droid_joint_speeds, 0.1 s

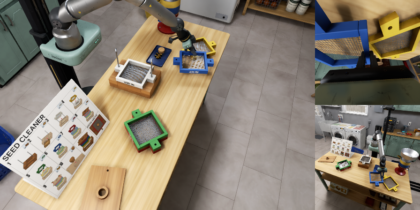R joints -15 55 12 78 -31 17 25, 729 281 70, 50 20 -84, -37 93 0, 12. Torso joints 527. Base. Camera 953 -800 1052, -22 53 -82, 91 41 1

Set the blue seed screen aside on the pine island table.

[-0.16, 0.15, -0.38, 0.02, 0.03, -0.22, 0.31, 1.00, 0.000, 0.000, 0.000, 0.00]
